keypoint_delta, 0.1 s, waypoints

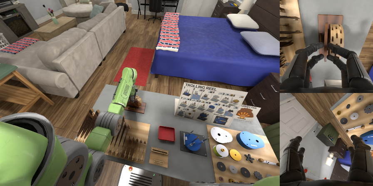R 772 549 -87, 64 77 -2, -50 44 75, 126, tips 18 -74 147, 18 74 147, -18 74 147, -18 -74 147. L -65 688 483, -1 100 -1, 21 1 98, 7, tips 18 9 144, 18 -14 146, -18 -14 146, -18 9 144. Base. Head 12 52. Camera 825, 0 79 62, 100 0 0

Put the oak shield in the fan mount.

R500500500t500500500i500500500m500500500r500500500 L500500501505500520496500478t500516503i500493500m500494500r500516503 B500499500 E495500
